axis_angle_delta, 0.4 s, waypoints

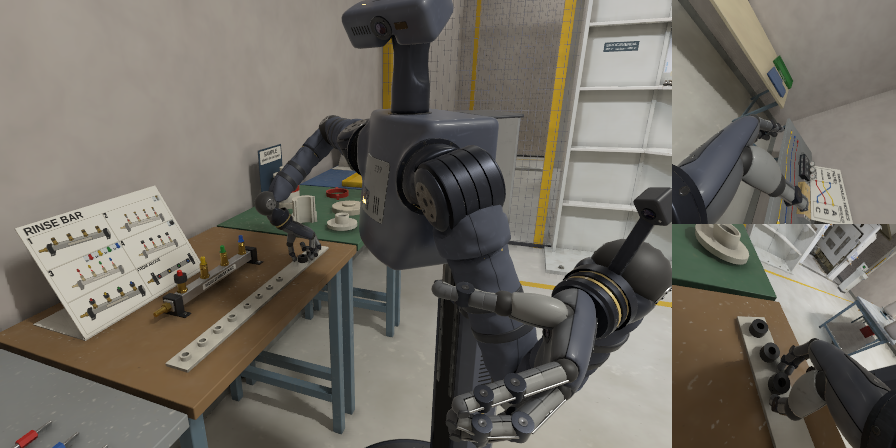R 191 -496 25, 0 0 -100, -100 -8 0, 37, tips 15 20 124, 24 72 125, 6 72 125, -10 40 66, -21 39 60. L 221 495 362, 95 -30 5, -29 -90 33, 96, tips 15 12 123, 21 -106 124, 4 -106 125, -13 -107 122, -28 -104 102. Base. Camera 385 766 575, -22 -92 -33, -97 25 -3

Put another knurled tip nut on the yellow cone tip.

right position: 0.0 0.0 -0.1; rotation: -0.28 -0.07 -0.96 0.5; gripper: 2.6; thumb: 0.0 0.5 0.0; index: 0.0 -0.7 0.0; middle: 0.0 -0.8 0.0; ring: 0.0 0.0 0.0; little: 0.0 0.0 0.0
left position: 0.0 0.0 0.0
base: 0.0 0.0 0.0
